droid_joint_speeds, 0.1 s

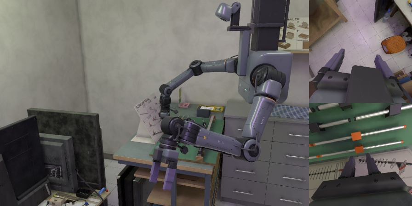R joints 84 41 -117 72 -59 5 138, 543 -354 67, 1 0 -100, 25 97 0, 34. L joints 21 29 17 90 8 -98 -1, 524 622 243, 21 42 -88, 53 -81 -26, 94. Torso joints 537. Base. Camera 473 1400 769, 8 -96 -28, -100 -8 -2

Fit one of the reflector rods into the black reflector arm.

[-0.08, -0.03, 0.00, -0.07, 0.06, -0.01, -0.03, 0.63, 0.00, 0.00, 0.00, 0.00, 0.00, 0.00, 0.00, 0.00, -0.001, 0.000, 0.000, 0.00]
